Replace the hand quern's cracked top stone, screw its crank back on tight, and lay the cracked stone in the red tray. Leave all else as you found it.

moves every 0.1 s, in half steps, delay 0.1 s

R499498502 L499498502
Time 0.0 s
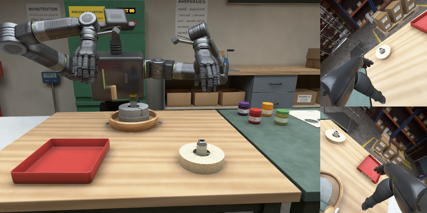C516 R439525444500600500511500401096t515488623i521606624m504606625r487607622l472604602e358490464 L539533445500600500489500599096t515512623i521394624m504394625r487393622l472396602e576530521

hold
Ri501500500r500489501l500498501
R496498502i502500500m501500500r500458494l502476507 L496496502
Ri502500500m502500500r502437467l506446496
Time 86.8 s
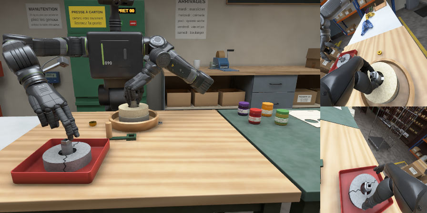C516 R432554390512599512573500431096t515488623i523605624m506604626r490541566l479539560e363497462 L472555470493598516591500542010t514471624i515435625m506455563r490457556l478458551e553541514

R502486511499492502500t500505501i500499500m500500499 Lt506462482i508538480
R511478524496482502500t500511501i500493501m500494499 L498498503t502482495i503519494
R524476547495470504500t500516501i500488501m500489500 Lt500501500i500499500
R536484569494460506500t500513500m500488500 L499496504
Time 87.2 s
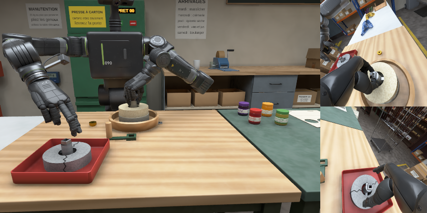C516 R434552392510599512578500437089t515496624i523598627m506602625r490541566l479539560e363496462 L472555470492598516591500542011t514472624i515435625m506455563r490457556l478458551e553541514

R546492590492452504500t500512500i501495498m500488500e488492504 L501484503t500501500i500498500
R552498599491450503500t500513500i501493499m500488500 L499466502t500501500i500499500
R553506605491448503500t500508500i500489500m500488500 L499444502t500503500i500497500
R553510602491450503500t500505500i500488500m500489500 L500428500t501510500i500491500m500501505r500502504l500502504
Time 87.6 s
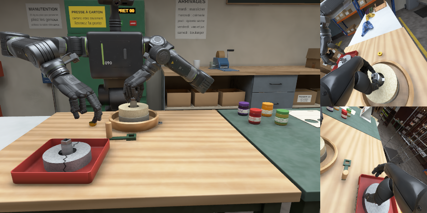C516 R443551410503600508594500466059t515513624i524588625m506586625r490541566l479539560e360495463 L472551470492598516591500542015t514474624i515432625m506455563r490457556l478458551e553539513

R548518594492452502500t500503500i500494500m500495500e506510499 L504414501498494499500t501513500i500487500m500500506r500501504l500501503
R540524581493454500500i500495500m500496500e508512498 L510406499498486499500t501510500i500491500m500500506r500502507l501502506
R526528555493464500500t500504500 L527402496497476498500m500500506
R513528530496478499500t501517497i499491499m500491498r500500498l500500498 L546408492497470498500t500501500m500501505r500500503l500500503
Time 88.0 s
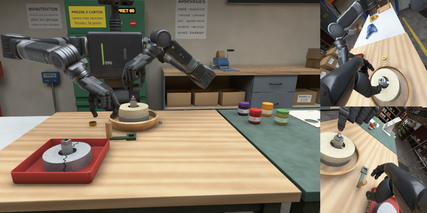C516 R452555427500600502600500498046t515517624i524578626m506577625r490541566l479539560e361497463 L473534470492599515588500548033t515486624i515420625m506456570r490459562l479461556e553532506

R506518513498490499500t500503500i500498500m500498500r500499500l500500499 L571424487495464497500r500500502l500500502
Rt500496500i500501500m500502500r500500501l500500501 L588444483495462497500r500500502l500500502
Rr500500501l500500501 L598464483498462496500
R499496502500500500500 L601476481498462496500r500500501
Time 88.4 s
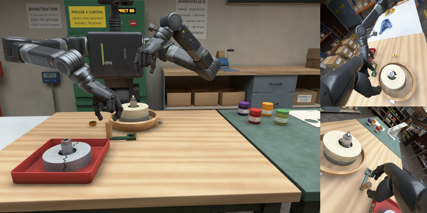C516 R453559429500600500600500505037t515522624i523575625m506574625r490540566l479539559e362499463 L486521467491599510576500565033t515487624i515420625m506457574r490459565l479461559e560522509

L603486479496462495500
L604488477496462495500
L605488478496464495500
L605488478497464493500
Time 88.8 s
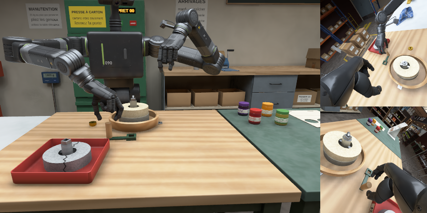C516 R453558429500600500600500505043t515518624i524576625m506576625r490540566l478539560e362499463 L509518462491600505553500585033t515487624i515420625m506457574r490459566l479461560e569517522

L603488479499464494500
L603486479499464494500
L603488479497462493500
L603488479497462493500
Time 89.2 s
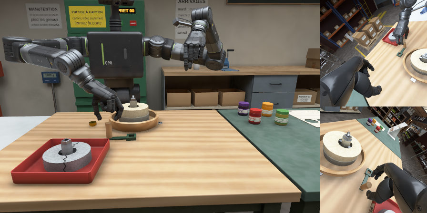C516 R453558429500600500600500505043t515518624i524576625m506576625r490540566l478539560e362499463 L531516457494600502530500595033t515487624i515420625m506457574r490459566l479461560e574513532

L603488479499464494500
L603486479500464493500
L595488479500466493500
L586488482499468494500
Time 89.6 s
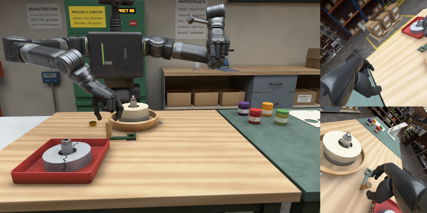C516 R453558429500600500600500505043t515518624i524576625m506576625r490540566l478539560e362499463 L552514452497600501505500600033t515487624i515420625m506457574r490459566l479461560e576509537

L564490487499476494500
L544492491501484496500
L519496496499492497500
L506496499
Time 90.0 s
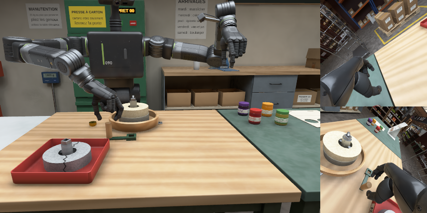C516 R453558429500600500600500505043t515518624i524576625m506576625r490540566l478539560e362499463 L565513449499600500490499599033t515487624i515420625m506457574r490459566l479461560e576508536

hold
L498496503
hold
R499504502500498500500
R499512502500496500500
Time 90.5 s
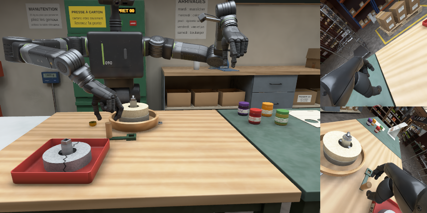C516 R453558429500600500600500505043t515518624i524576625m506576625r490540566l478539560e362499463 L566512449500600500489500599033t515487624i515420625m506457574r490459566l479461560e576508537

R499522502500494500500
R499530502
R497534501
R497530501
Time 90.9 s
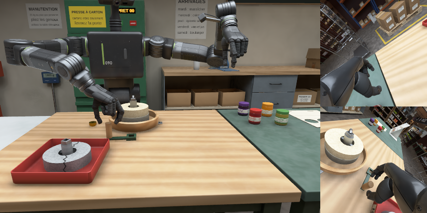C516 R454563429500600500600500508043t515518624i524576625m506576625r490540566l478539560e363502462 L566512449500600500489500599033t515487624i515420625m506457574r490459566l479461560e576508537

R498520503
hold
hold
R497498501
